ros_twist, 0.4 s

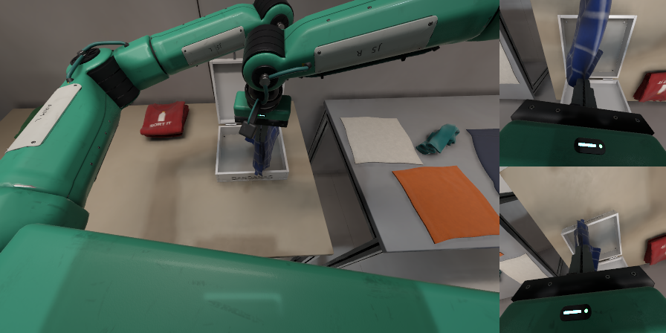R 473 28 1112, 16 2 -99, -1 100 1, 2. L 645 29 1111, 12 1 -99, -1 100 1, 2. Base. Head 8 55. Camera 129 6 1473, 56 8 -82, 14 -99 0

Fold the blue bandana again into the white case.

right_twist: {linear: {x: 0.000, y: 0.001, z: 0.000}, angular: {x: 0.00, y: 0.00, z: 0.00}}
right_gripper: {position: 0.000}
left_twist: {linear: {x: 0.001, y: 0.002, z: 0.002}, angular: {x: 0.00, y: 0.00, z: 0.00}}
left_gripper: {position: 0.001}
cmd_vel: {linear: {x: 0.015, y: -0.061}, angular: {z: -0.026}}
head: {pan: 0.00, tilt: 0.00}
